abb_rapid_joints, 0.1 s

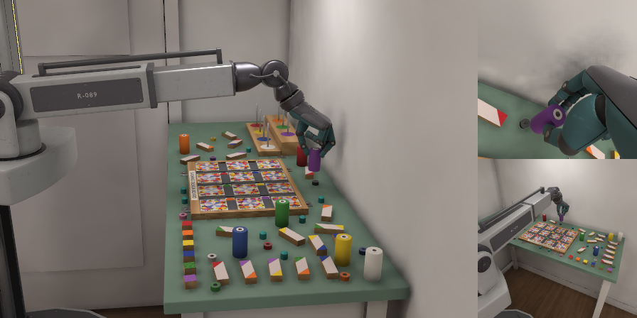R joints -16 94 170 -11 -59 18, 785 190 98, 0 -1 -100, 100 0 0, 23, tips 15 29 121, 24 67 123, 6 67 122, -8 28 67, -17 30 58. Torso joints 550. Base. Camera 814 -1173 557, -16 93 -34, 99 17 0
MoveAbsJ [-15.6,94.2,169.9,-11.2,-58.8,18.3], vmax, fine, tool0;
g_MoveTo 23.1;
Set_thumb [14.9,28.8,121.3];
Set_index [24.3,66.9,122.7];
Set_middle [6.1,66.9,122.2];
Set_ring [-7.6,28.0,66.6];
Set_little [-16.9,29.7,58.4];
Set_torso [550.3];
Set_base [0.0,0.0,0.0];

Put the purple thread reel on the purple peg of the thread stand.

MoveAbsJ [-20.0,95.8,172.7,-13.7,-61.4,22.8], vmax, fine, tool0;
g_MoveTo 8.3;
Set_thumb [16.7,44.2,116.1];
Set_index [22.6,58.6,120.8];
Set_middle [5.9,59.1,119.4];
Set_ring [-7.7,27.7,64.9];
Set_little [-16.3,29.9,58.1];
Set_base [-0.1,0.0,0.0];
